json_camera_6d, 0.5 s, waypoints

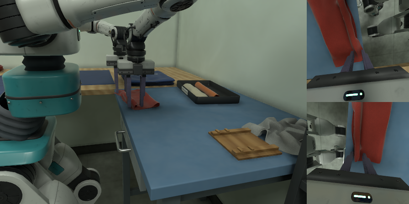R -70 5 781, -5 93 36, 97 -5 25, 36. L -152 -56 963, -1 97 26, -97 5 -24, 29. Base. Camera 1087, 3 -95 -31
{"right": {"position": [-0.070, 0.005, 0.781], "rotation": [-0.256, -0.358, 0.898, 0.966, -0.050, 0.255], "gripper": 0.036}, "left": {"position": [-0.152, -0.056, 0.963], "rotation": [0.247, 0.251, -0.936, -0.969, 0.049, -0.242], "gripper": 0.029}, "base": [0.000, 0.000, 0.000]}

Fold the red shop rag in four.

{"right": {"position": [-0.070, 0.005, 0.781], "rotation": [-0.255, -0.359, 0.898, 0.966, -0.049, 0.255], "gripper": 0.022}, "left": {"position": [-0.152, -0.056, 0.963], "rotation": [0.247, 0.253, -0.935, -0.969, 0.047, -0.243], "gripper": 0.021}, "base": [0.000, 0.000, 0.000]}
